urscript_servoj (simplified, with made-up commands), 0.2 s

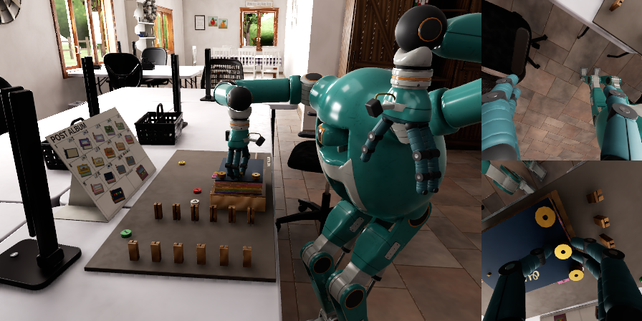R joints 104 47 -65 110 -91 96 -138, 444 -49 871, 0 0 -100, 73 69 0, 27, tips 0 -23 146, 12 21 146, -12 22 146. L joints 86 130 -42 120 -55 97 -66, 319 424 1053, 0 0 -100, 0 -100 0, 126, tips 0 75 145, 12 -74 147, -12 -74 147. Torso joints 391. Base. Camera 776 847 1275, -33 -88 -35, -94 35 1
right: servoj([1.8087, 0.8215, -1.1341, 1.9155, -1.5877, 1.6705, -2.4133])
right: rq_move(200)
right: set_thumb([0.000, -0.023, 0.146])
right: set_index([0.012, 0.021, 0.146])
right: set_middle([-0.012, 0.022, 0.146])
left: servoj([1.4959, 2.2615, -0.7259, 2.0886, -0.9635, 1.6871, -1.1539])
left: rq_move(0)
left: set_thumb([0.000, 0.075, 0.145])
left: set_index([0.012, -0.074, 0.147])
left: set_middle([-0.012, -0.074, 0.147])
set_torso([0.391])
set_base([0.000, 0.000, 0.0000])

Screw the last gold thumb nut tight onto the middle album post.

right: servoj([1.8054, 0.8239, -1.1306, 1.9123, -1.5863, 1.6668, -2.8908])
right: rq_move(199)
set_base([0.000, 0.000, -0.0003])
